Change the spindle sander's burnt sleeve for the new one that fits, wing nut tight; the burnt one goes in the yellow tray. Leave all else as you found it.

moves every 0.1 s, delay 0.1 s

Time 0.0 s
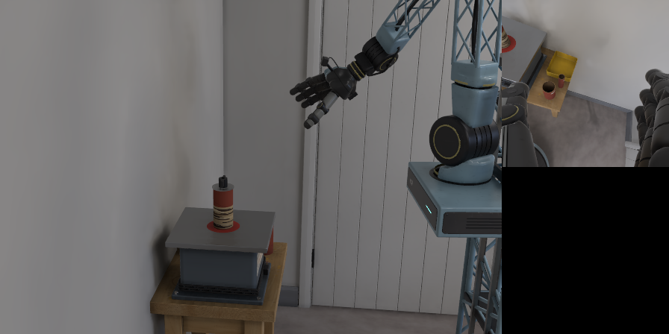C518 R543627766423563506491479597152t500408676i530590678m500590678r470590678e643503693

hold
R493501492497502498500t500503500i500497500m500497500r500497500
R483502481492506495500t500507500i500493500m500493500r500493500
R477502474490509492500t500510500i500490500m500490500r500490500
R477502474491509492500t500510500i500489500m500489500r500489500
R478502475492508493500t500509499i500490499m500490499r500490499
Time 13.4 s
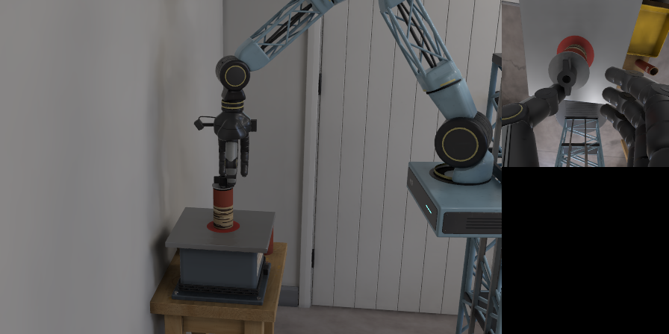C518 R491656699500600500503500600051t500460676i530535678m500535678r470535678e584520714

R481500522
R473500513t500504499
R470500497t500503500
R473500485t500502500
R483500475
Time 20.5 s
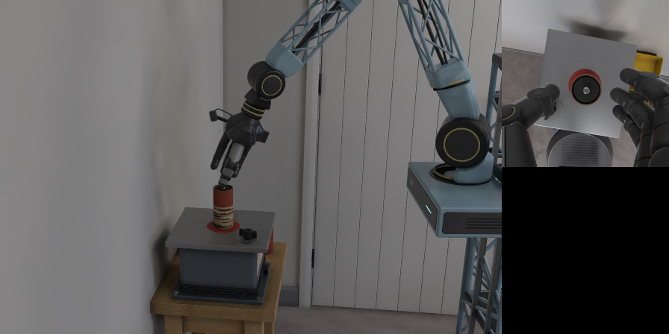C518 R484654690459591500499500600071t500452676i530554678m500546678r470554678e597513704

Ri500497500r500497500
R500502500i500497500r500497500
R500511500i500497500r500497500
R500521500i500497500r500497500
R500525500i500497500r500497500
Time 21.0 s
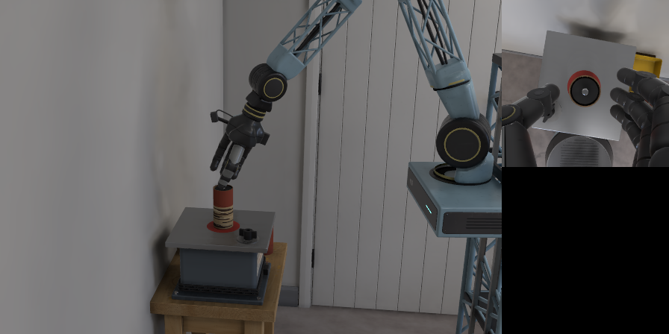C518 R484657690459591500499500600071t500452676i530550678m500546678r470550678e594514703

R500523500i500497500r500497500
R501520500
R501519500
R500512500
hold
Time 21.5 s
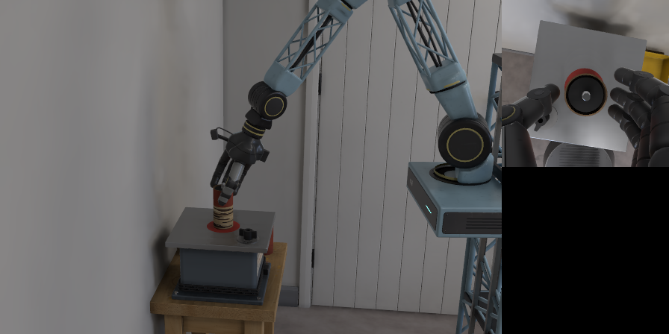C518 R484668690459591500499500600071t500452676i530547678m500546678r470547678e587517701

hold
hold
Rt500512500i500490500m500490500r500490500
Rt500514501i500492501m500492501r500492501
Ri500492501m500492501r500492501
Rt500507500i500492500m500492500r500492500
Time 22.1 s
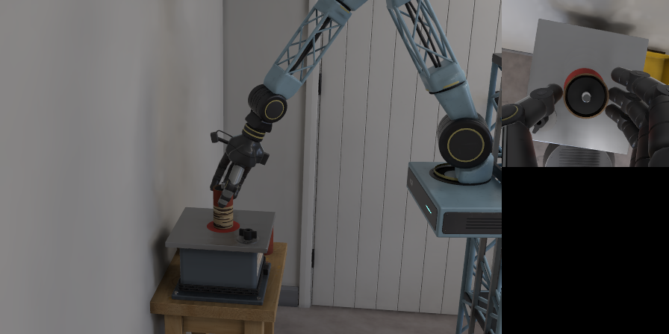C518 R484668690459591500499500600055t500461676i530540679m500539679r470540679e587517701

Ri500491500m500491500r500491500
Rt500505499i500491500m500491500r500491500
Rt500507498i500492500m500491499r500492500
Rt500509497i500491499r500491499
Rt500510497
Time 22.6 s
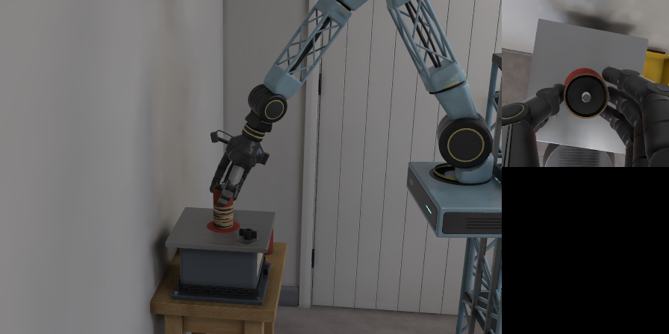C518 R484668690459591500499500600049t500464676i530529679m500536680r470529679e587517701

Rt500511496
Rt500511497r500496500
hold
R500499501
R500494501e504499509
R500487501e510496511
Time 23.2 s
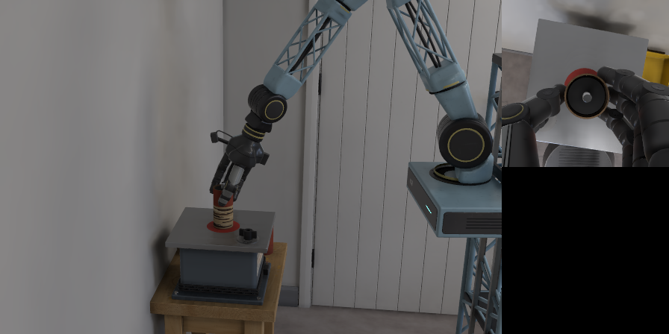C518 R484668689459591500499499600048t500465675i530524678m500536680r470524679e587517701

R501477501t500501501i500498500r500498499e517493509
R500469500i500497500r500496498
R500462500t500503501i500496500
R500458500t500506500i500496499r500495497
R500456499t500510499r500496498
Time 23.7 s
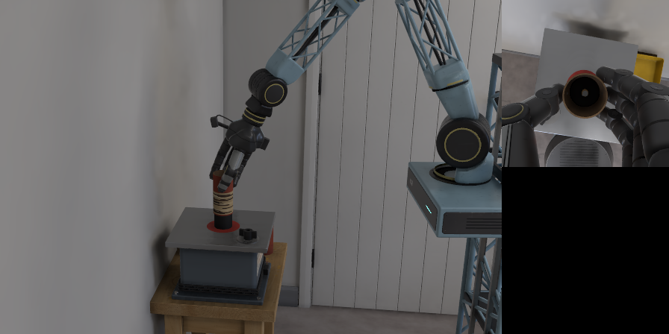C518 R485654690459591500499499600049t500462677i530522678m500534680r470522678e599512704

R500456500t500513497r500497499
R500456502
R498459507499501500500
R495474525499506500500
R490491546500510500500e498502511
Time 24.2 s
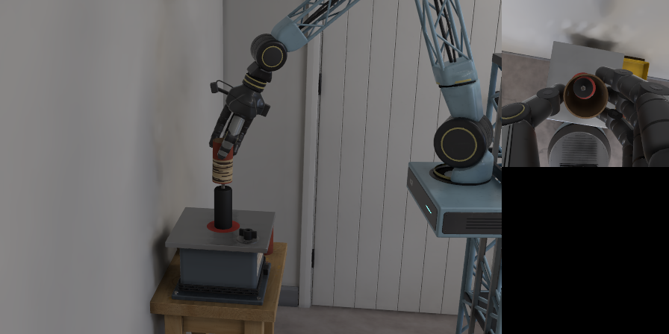C518 R484631692458591500500500600048t500464677i530522678m500535680r470522677e611508703

R488502558500512499500
R488504559500513500500
R490505557500513500500
R490510556501512500500
R490519555501509500500
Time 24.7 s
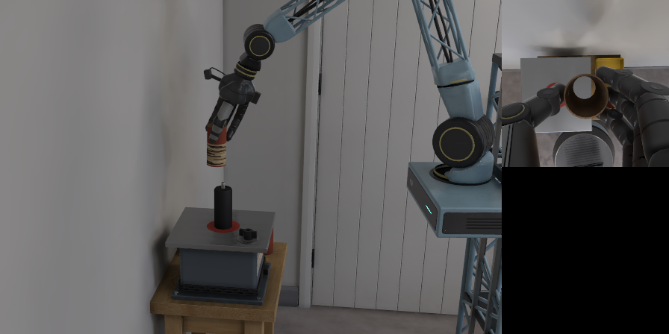C518 R478632721461591509523501597048t500464677i530522678m500535680r470522677e604511711

R491529550501507501500e477513523
R492538544
R493544537
R494541529500501500500
R496533523
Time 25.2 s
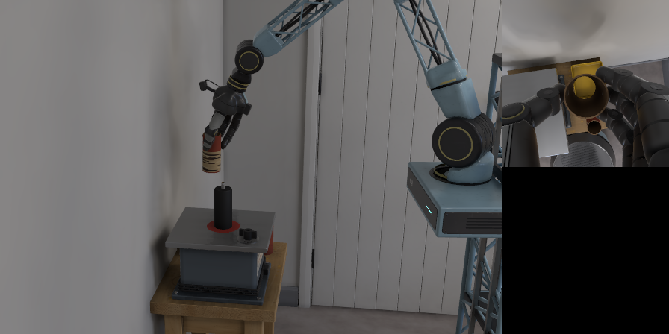C518 R473650745461591512530500595048t500464677i530522678m500535680r470522677e591519723

R498518513
hold
hold
R501500499
R500503500
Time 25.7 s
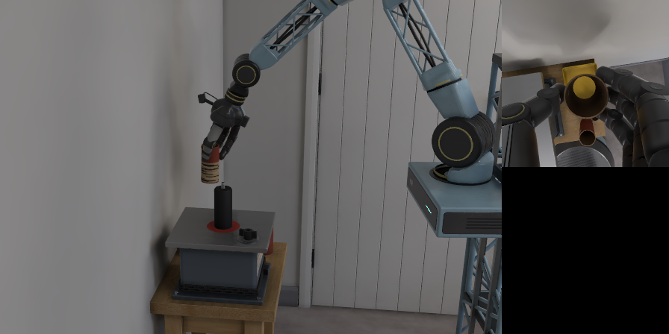C518 R472657749461591513531500595048t500464677i530522678m500535680r470522677e588521725

R499515500
R497530499501500498500
R497544499
R498551499e469521505
R500553500500500500500e468523505
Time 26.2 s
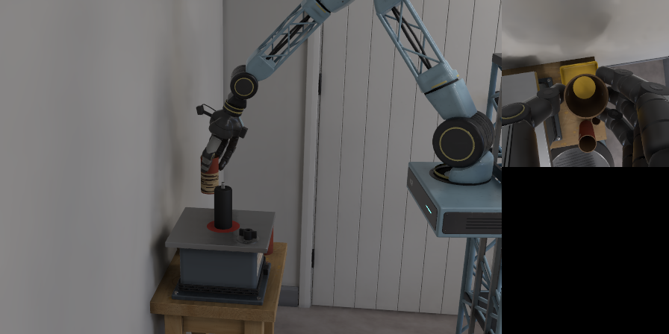C518 R471671749463592513531499595048t500464677i530522678m500535680r470522677e577528726

R501553501
R500552499
R501551499
R501549500
R501545500
